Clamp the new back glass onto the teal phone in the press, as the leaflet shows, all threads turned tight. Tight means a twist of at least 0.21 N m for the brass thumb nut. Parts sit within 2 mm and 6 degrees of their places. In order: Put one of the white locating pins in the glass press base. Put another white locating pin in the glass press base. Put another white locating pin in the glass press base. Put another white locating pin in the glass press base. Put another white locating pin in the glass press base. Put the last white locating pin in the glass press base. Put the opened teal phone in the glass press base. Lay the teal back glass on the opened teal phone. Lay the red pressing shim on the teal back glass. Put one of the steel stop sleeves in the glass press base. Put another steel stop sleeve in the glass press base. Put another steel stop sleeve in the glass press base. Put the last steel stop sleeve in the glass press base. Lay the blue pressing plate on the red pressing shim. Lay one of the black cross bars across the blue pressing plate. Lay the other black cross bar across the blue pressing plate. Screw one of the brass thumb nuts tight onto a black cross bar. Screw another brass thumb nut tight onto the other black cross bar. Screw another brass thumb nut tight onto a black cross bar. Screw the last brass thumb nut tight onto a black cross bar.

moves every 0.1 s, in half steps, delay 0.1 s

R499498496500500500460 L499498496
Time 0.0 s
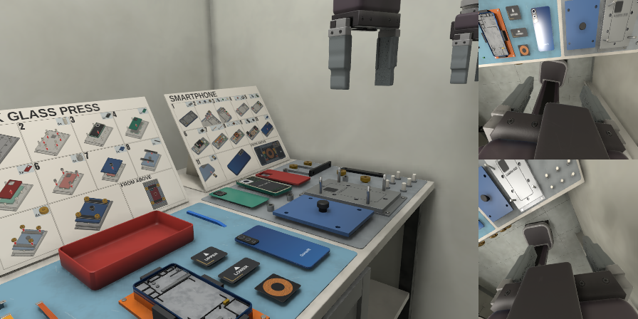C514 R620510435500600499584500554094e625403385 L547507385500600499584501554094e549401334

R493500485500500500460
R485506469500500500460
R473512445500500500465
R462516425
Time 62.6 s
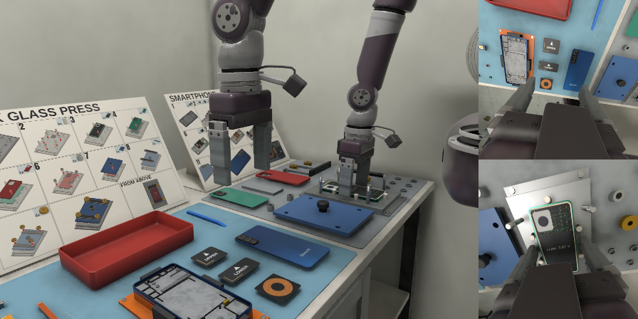C514 R568573454497600503566500575088e594451441 L499541385500600500566500575088e538428366

R521444573499500498500 L499528604
R525452593497500497500 L499528607
R527462602499500496500 L498530608
R528470607 L496532606
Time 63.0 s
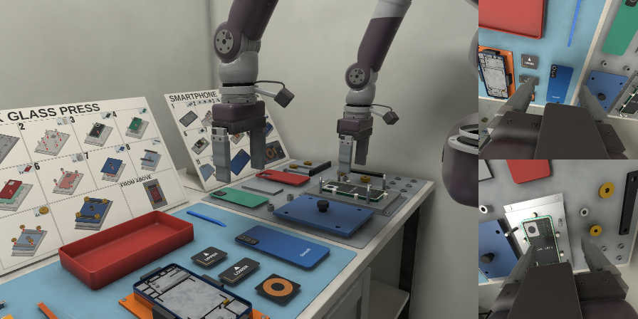C514 R571562468497600501566501575088e601444446 L499547407500600499566500576088e535436379

R529476605500500497500 L497532603504502502500
R527480597500500497500 L497534601
R523486582500500497500 L498536599
R518490563500500497500 L497540598
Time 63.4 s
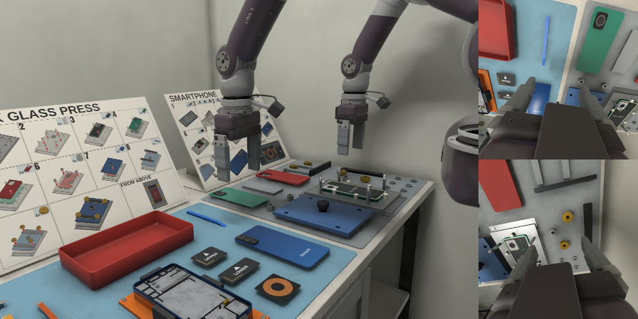C514 R577557490499600500566501575088e606444457 L498554429500600500566501575088e533448393

R514492545 L496542593
R508494529 L496542581
R504496517502500499500 L498540564
R504498507 L499534542
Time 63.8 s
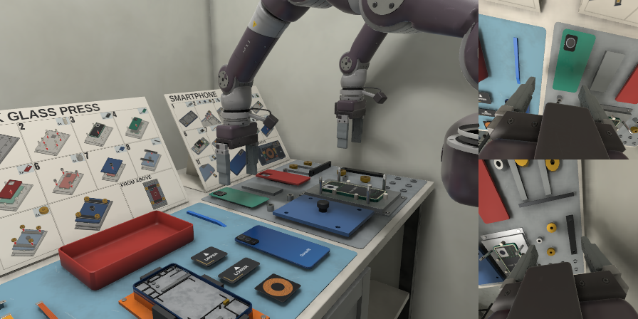C514 R579556501500600500566501575088e608446462 L497563449500600499566501575088e532464405

L499528527
L499520514
L501514504
L500508500
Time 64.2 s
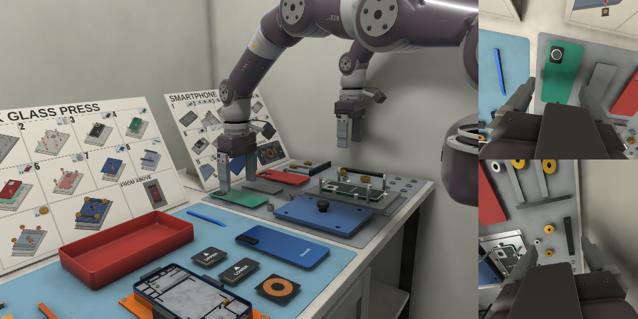C514 R580556502500600500566500575088e608447463 L497570456500600500566500575088e531474409

hold
hold
hold
hold
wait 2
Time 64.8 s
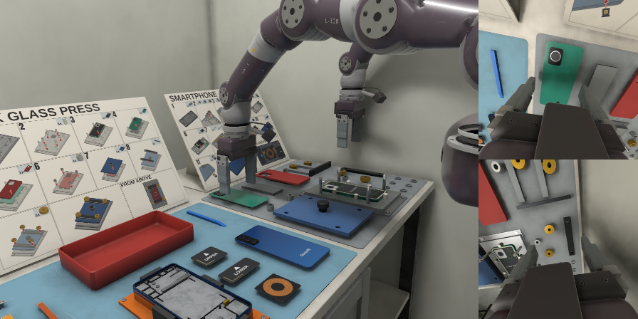C514 R580556502500600500566500575088e608447463 L497571457499600501566500575088e531475409

hold
hold
R500496497 L499498496
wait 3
L503506497
L503514497
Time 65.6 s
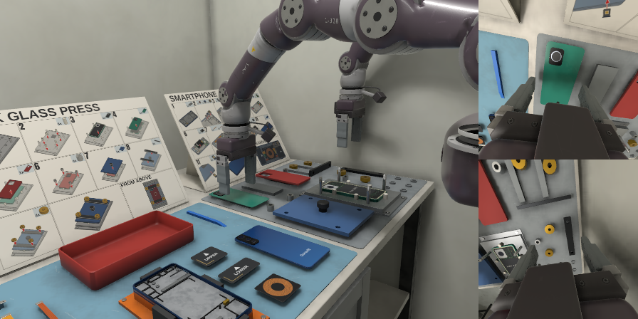C514 R580556502500600500566500575088e608447463 L496571456499600501566500575088e531475409

L502520499
L500522497
L500520497
L500512497
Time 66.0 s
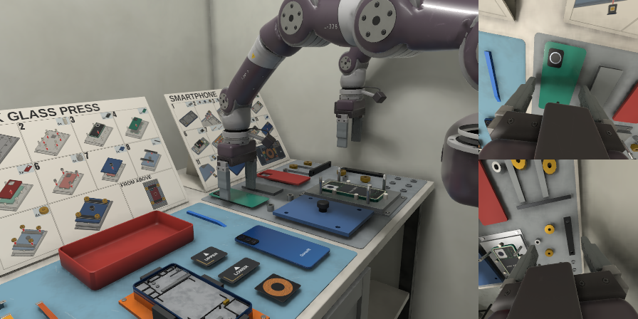C514 R580556502500600500566500575088e608447463 L497576456499600500566500575088e531478410

hold
hold
hold
L502500499
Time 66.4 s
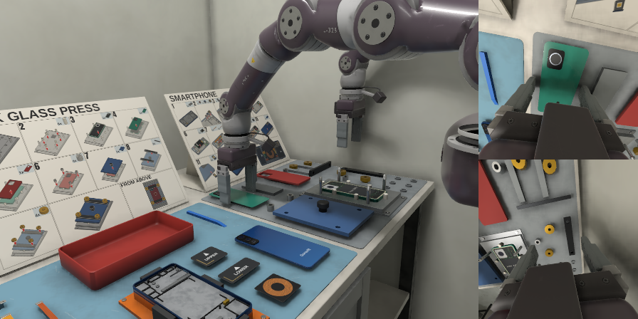C514 R580556502500600500566500575088e608447463 L496577456499600501566500575088e530479410

L503500500
hold
hold
hold
L500498497500500500481
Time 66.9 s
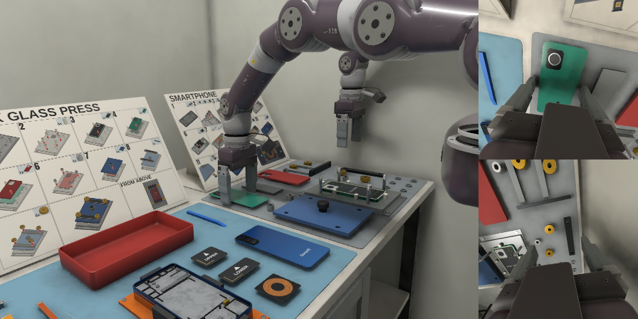C514 R580556502500600500566500575088e608447463 L497578457499600501566500575088e531479410

hold
hold
hold
L502490496
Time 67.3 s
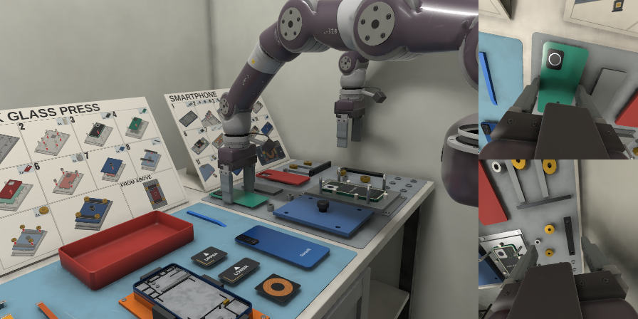C514 R580556502500600500566500575088e608447463 L497578457499600500566500575071e531480410

L503474497500500500497
L516458497
L537444495500500500497
L563442495
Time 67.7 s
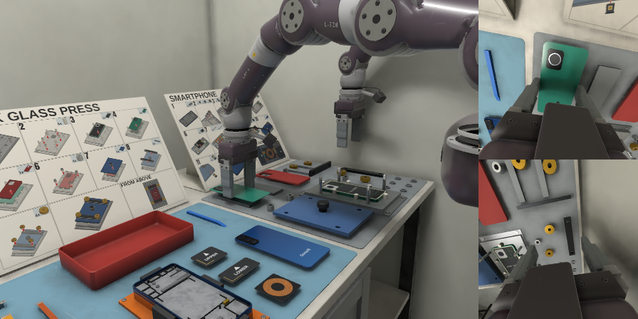C514 R580556502500600500566500575088e608447463 L498573457499600501566500575071e532475410

L586450494
L603462493
L609470494
L610480493
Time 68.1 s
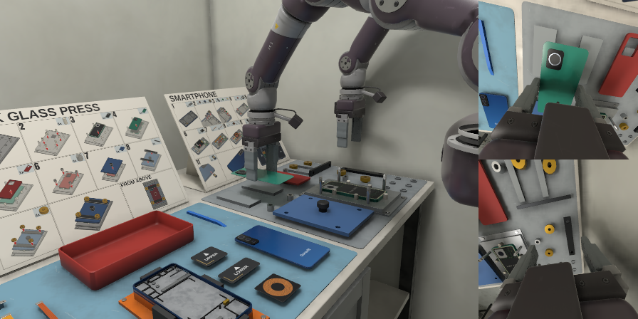C514 R580556502500600500566500575088e608447463 L515563456499600501566500575071e542459409

L610486493
L612492491
L613496493
L613500493
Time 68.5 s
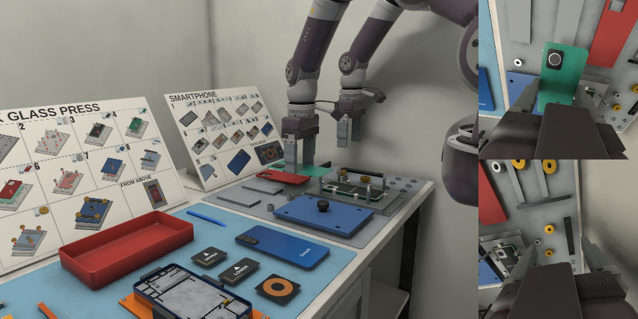C514 R580556502500600500566500575088e608447463 L538560455498600501566501575071e555451409

L612506491
L600516493
L583524494500500497500
L557530494
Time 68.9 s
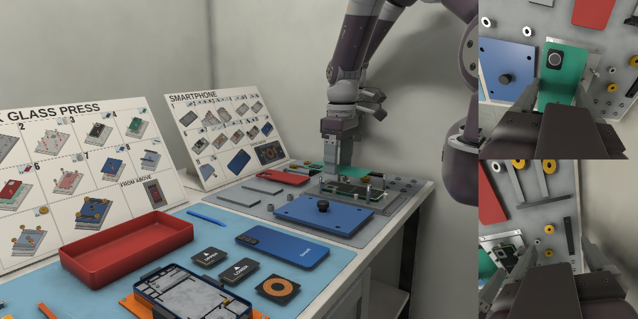C514 R580556502500600500566500575088e608447463 L561561454498600500566501575071e568449410

L529534497
L509530498
L500522497
L500512497
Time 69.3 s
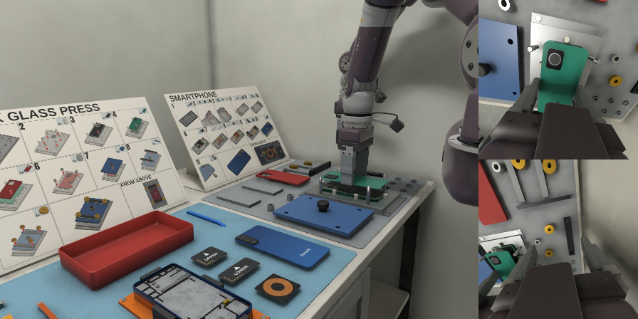C514 R580556502500600500566500575088e608447463 L568568453499600500566500575071e572453414

hold
hold
L500498497
hold
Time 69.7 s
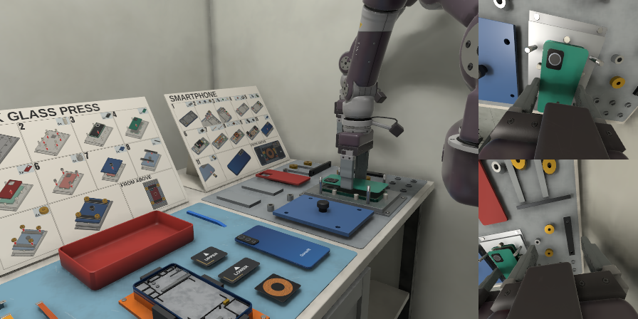C514 R580556502500600500566500575088e608447463 L568570453499600500566500575071e572454414

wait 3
L499506498500498500500
L499512498
L499510498
L499506498
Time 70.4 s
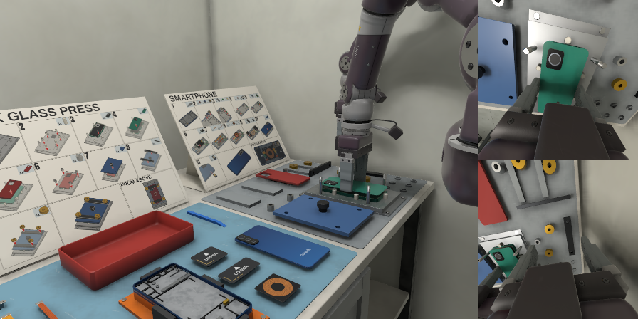C514 R580556502500600500566500575088e608447463 L568572453499600500565500576071e571455415

L500504497
L500504497
L500504497
L500504497
